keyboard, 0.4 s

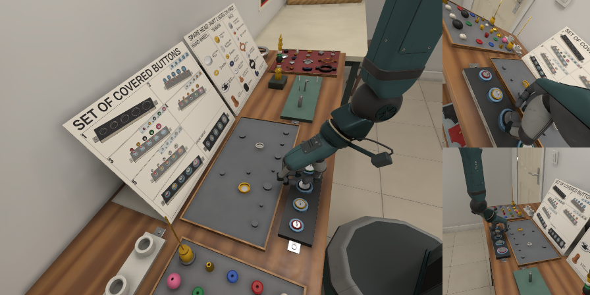R 134 449 331, 0 100 0, -100 0 0, 5, tips 18 33 105, 18 62 108, 6 43 74. Camera 474, -8 68 73, 99 12 0

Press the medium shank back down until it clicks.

> f9 z2 thumb 0 -1 1
